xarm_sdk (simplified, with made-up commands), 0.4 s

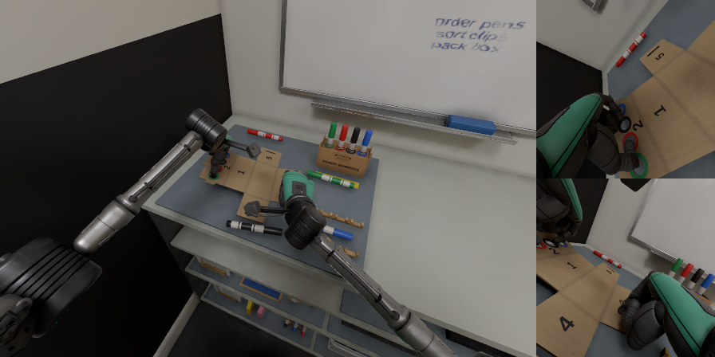R 580 -61 20, 53 14 -84, 84 -21 50, 0, tips 21 44 80, 17 48 124, 6 44 74, -10 40 66, -22 39 60. L 662 118 51, 8 28 -96, -97 24 -1, 19, tips 17 -23 107, 17 -71 108, 6 -43 73, -10 -40 62, -22 -39 56. Base. Head -2 36. Camera 144 -3 490, 72 -3 -69, -3 -100 0
right.set_servo_cartesian([580.5, -60.8, 20.2, 149.2, -13.3, 84.0])
right.set_gripper_position(0)
right.move_thumb(21.0, 44.3, 80.3)
right.move_index(17.2, 47.7, 124.5)
right.move_middle(6.2, 43.8, 74.1)
right.move_ring(-9.5, 40.4, 65.8)
right.move_little(-22.2, 38.9, 59.7)
left.set_servo_cartesian([661.7, 118.1, 50.5, -179.4, 16.6, -103.4])
left.set_gripper_position(173)
left.move_thumb(17.1, -22.8, 106.5)
left.move_index(17.0, -71.1, 107.8)
left.move_middle(6.5, -43.4, 72.9)
left.move_ring(-9.7, -40.1, 62.2)
left.move_little(-21.8, -39.5, 56.3)
base.move(0.0, 0.0, 0.0)
head.move(-2.0, 36.2)

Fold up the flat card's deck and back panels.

right.set_servo_cartesian([580.6, -61.0, 10.8, 150.1, -13.0, 83.7])
right.move_thumb(21.0, 44.4, 80.4)
right.move_index(17.6, 43.1, 122.7)
right.move_middle(6.0, 43.6, 74.2)
right.move_ring(-9.6, 40.2, 66.3)
right.move_little(-22.2, 38.9, 59.6)
left.set_servo_cartesian([661.9, 117.7, 51.7, -179.5, 16.6, -103.4])
left.set_gripper_position(162)
left.move_thumb(16.9, -22.8, 106.8)
left.move_index(16.9, -71.0, 107.8)
left.move_middle(6.5, -43.5, 73.6)
left.move_ring(-9.7, -40.2, 65.5)
left.move_little(-21.3, -39.4, 58.0)
base.move(0.0, 0.1, 0.0)
